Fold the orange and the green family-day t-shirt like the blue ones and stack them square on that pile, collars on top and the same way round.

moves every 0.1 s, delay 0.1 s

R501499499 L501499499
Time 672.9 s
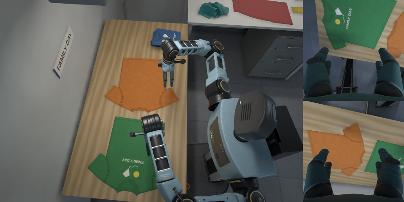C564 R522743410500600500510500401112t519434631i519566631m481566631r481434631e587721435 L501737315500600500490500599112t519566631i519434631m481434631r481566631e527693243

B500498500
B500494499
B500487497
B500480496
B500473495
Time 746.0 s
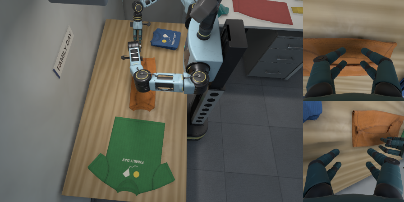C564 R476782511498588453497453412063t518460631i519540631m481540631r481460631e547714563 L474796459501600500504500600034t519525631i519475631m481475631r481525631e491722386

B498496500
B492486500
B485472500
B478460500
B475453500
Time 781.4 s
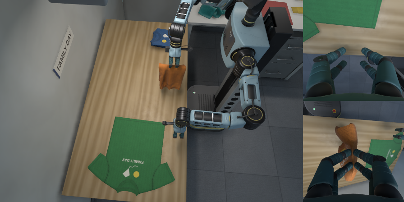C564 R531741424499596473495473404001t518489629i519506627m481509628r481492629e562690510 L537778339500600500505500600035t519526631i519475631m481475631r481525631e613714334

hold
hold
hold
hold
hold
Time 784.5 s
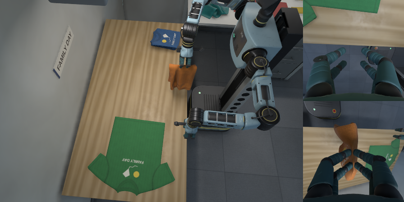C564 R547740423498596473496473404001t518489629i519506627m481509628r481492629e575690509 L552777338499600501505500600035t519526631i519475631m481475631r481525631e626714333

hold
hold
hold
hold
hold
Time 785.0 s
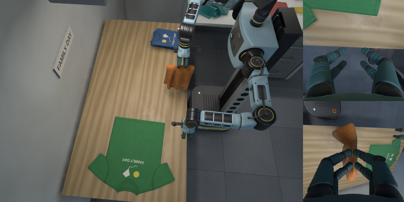C564 R544741424499596473496473404001t518489629i519506627m481509628r481492629e575690510 L550778338500600500505500600035t519526631i519475631m481475631r481525631e626714333

hold
hold
hold
hold
hold
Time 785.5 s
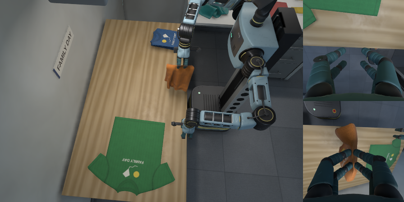C564 R544741424499596473495473404001t518489629i519506627m481509628r481492629e575690510 L549778338500600500505500600035t519526631i519475631m481475631r481525631e626714333

hold
hold
hold
hold
hold
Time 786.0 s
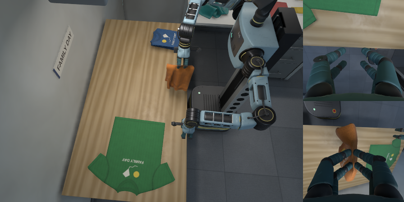C564 R544741424499596473495473404001t518489629i519506627m481509628r481492629e575690510 L549778338500600500505500600035t519526631i519475631m481475631r481525631e626714333

hold
hold
R498499508501498500500
R495498515501495501500
R492497522502493501500
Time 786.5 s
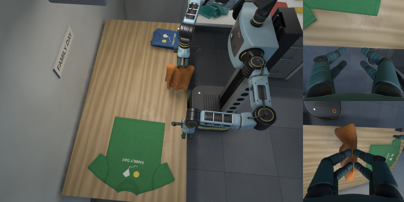C564 R544741424499596473496473404001t518489629i519506627m481509628r481492629e575690510 L549778338500600500505500600035t519526631i519475631m481475631r481525631e626714333

R490497526502492501500
R488497529503491501500
R487498530503490501500
R486498532503489501500
R485498534503489501500e499501515
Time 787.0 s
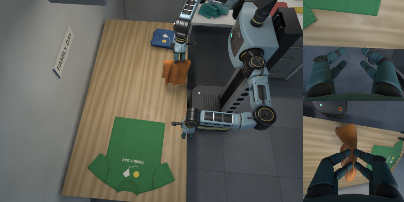C564 R539741434501597476507476403001t518489629i519506627m481509628r481492629e574691516 L549778338500600500505500600035t519526631i519475631m481475631r481525631e626714333

R485497537504488501500e500500515
R484497539504488501500e500500515
R483497541504487501500e500501515
R483498541504487501500
R482498543505486502500
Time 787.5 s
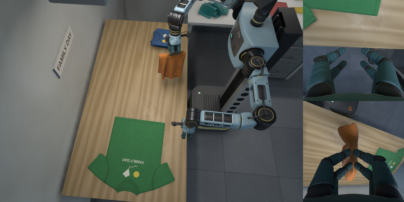C564 R533740448503598480523480405001t519489629i519506627m481509628r481492629e573691523 L549778338500600500505500600035t519526631i519475631m481475631r481525631e626714333

R482498544505486502500
R482499545505485502500
R482499546505485501500
R482499547505485501500
R482499547505485501500e503501512
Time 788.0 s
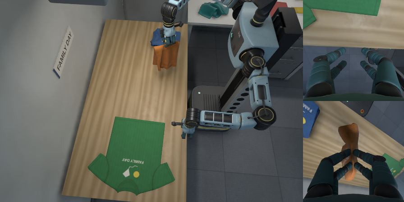C564 R525739465504599487541486410001t519489629i519506627m481509628r481492629e574693530 L549778338500600500505500600035t519526631i519475631m481475631r481525631e626714333

R482499548505485502500e503500512
R482499548505485502500e503500511
R482499549504484503500e502500512
R482499549504484503500
R482500549503484504500
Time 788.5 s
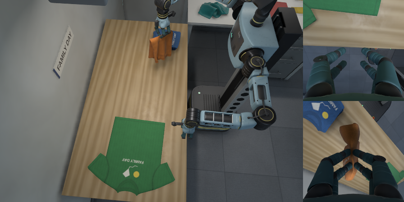C564 R517739483504600493559492420001t519489629i519506627m481509628r481492629e575693535 L549778338500600500505500600035t519526631i519475631m481475631r481525631e626714333

R483500548503484504500
R484501548503484504500
R484501548503484505500
R484502547503485505500
R485502546503485505500
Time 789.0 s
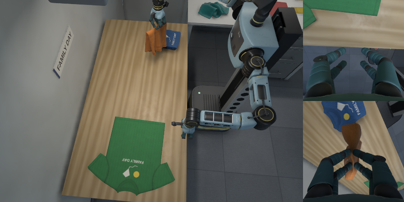C564 R510740502501600498576498435001t519489629i519506627m481509628r481492629e576695541 L549778338500600500505500600035t519526631i519475631m481475631r481525631e626714333

R485503545503485504500
R486503544503485504500e503502508
R486503543503486504500e503502507
R487503542503486504500e503502507
R488503540503487504500e502503506
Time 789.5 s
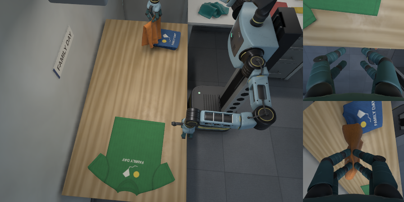C564 R503741520495600501587504452000t519489629i519506627m481508628r481492629e578696546 L549778338500600500505500600035t519526631i519475631m481475631r481525631e626714333

R489503538502488504500
R490503536502488504500
R490503535502489503500
R491503532502489503500
R492503530502490503500
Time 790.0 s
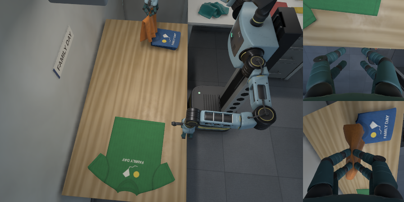C564 R498743535490600502594510467000t519489629i519506627m481508628r481492629e578698549 L549778338500600500505500600035t519526631i519475631m481475631r481525631e626714333

R493503527502491503500i500473482
R494502524502492503500
R496501517
Rt499522488
hold
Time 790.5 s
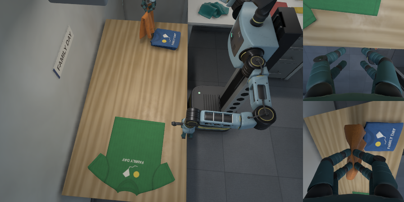C564 R494744545487599503597513479000t519489629i519506627m481508628r481492629e578699549 L549778338500600500505500600035t519526631i519475631m481475631r481525631e626714333

hold
hold
hold
hold
hold
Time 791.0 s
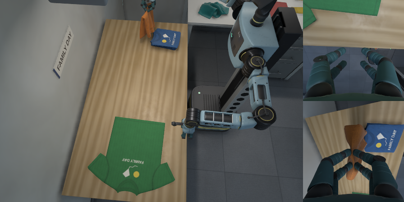C564 R494744546486599503597514480000t519489629i519506627m481508628r481492629e578699549 L549778338500600500505500600035t519526631i519475631m481475631r481525631e626714333

hold
R503500501
hold
hold
R502499501
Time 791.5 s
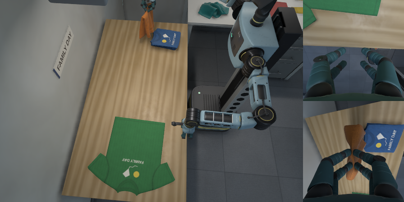C564 R494744546486599503597514480000t519489629i519506627m481508628r481492629e578699549 L549778338500600500505500600035t519526631i519475631m481475631r481525631e626714333

hold
hold
hold
hold
hold
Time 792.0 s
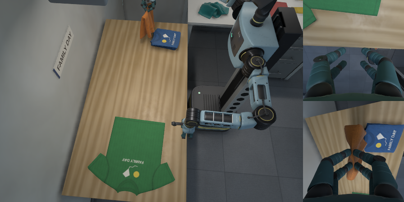C564 R494744546486599503597514480000t519489629i519506627m481508628r481492629e578699549 L549778338500600500505500600035t519526631i519475631m481475631r481525631e626714333

hold
hold
hold
hold
hold
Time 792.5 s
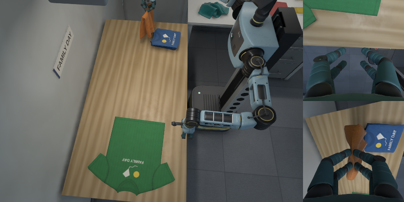C564 R494744546486599503597514480000t519489629i519506627m481508628r481492629e578699549 L549778338500600500505500600035t519526631i519475631m481475631r481525631e626714333

hold
hold
hold
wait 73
R499507501500500501500
R496514502500500503500
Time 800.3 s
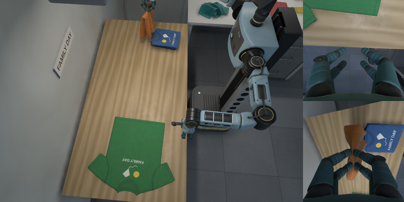C564 R494744546486599503597514480000t519489629i519506627m481508628r481492629e578699549 L549778338500600500505500600035t519526631i519475631m481475631r481525631e626714333

R495519502500500504500
R495520502501500504500
R497519502501499504500
R499517501501499505500
R501514501
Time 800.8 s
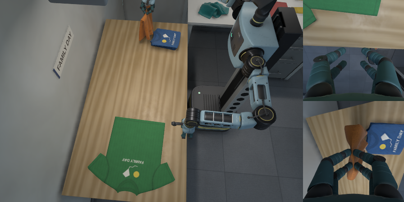C564 R492750546483598504596518480000t519489629i519506627m481508628r481492629e578702551 L549778338500600500505500600035t519526631i519475631m481475631r481525631e626714333

R503511501500500504500
R506508500500500504500e508499513
R510507499500500504500
R516505497
R521505497500500503500
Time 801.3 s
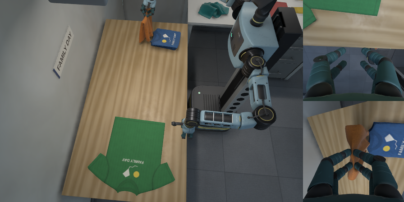C564 R493755546477597505595523480000t519489629i519506627m481508628r481492629e581703557 L549778338500600500505500600035t519526631i519475631m481475631r481525631e626714333

R524504496
R525504496501500503500
R525503496
R525504495500500503500
R526503495500500503500
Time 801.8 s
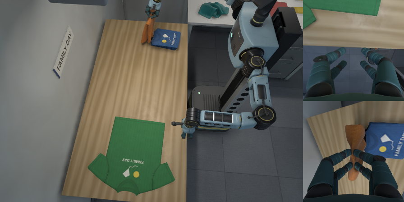C564 R501757545473596506594528480000t519489629i519506627m481508628r481492629e589703566 L549778338500600500505500600035t519526631i519475631m481475631r481525631e626714333

R527503495500500504500
R528502495501500504500
R528502495501500504500
R529503495501499504500e520500515
R529504495500499504500e520500514
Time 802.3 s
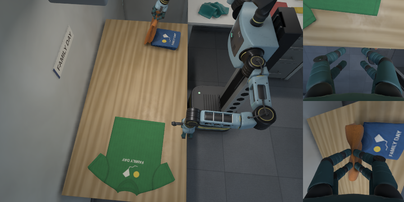C564 R511758543468594507592533480000t519489629i519506627m481508628r481492629e597704574 L549778338500600500505500600035t519526631i519475631m481475631r481525631e626714333

R528505495500500504500
R527506495500500504500
R527509495501500504500
R527510495501500505500
R527512495501500505500
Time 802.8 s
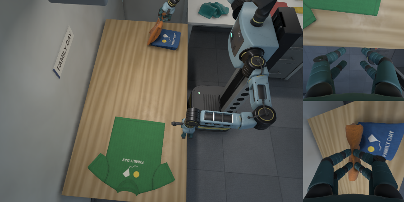C564 R521761540462592508590539481000t519489629i519506627m481508628r481492629e606704579 L549778338500600500505500600035t519526631i519475631m481475631r481525631e626714333

R526513495501500505500
R525514495501500504500
R524514495501500504500
R523515496501500505500
R522515496500500505500
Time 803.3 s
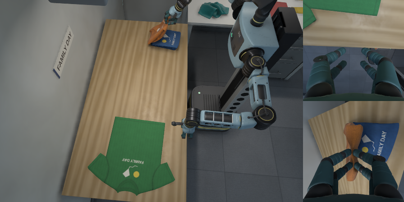C564 R531766538456589510588545482000t519489629i519506627m481508628r481491629e613708583 L549778338500600500505500600035t519526631i519475631m481475631r481525631e626714333

R522516496500499505500r500531479
R521517496501499505500
R520518497501500505500
R519518497501500505500
R518518497501500505500
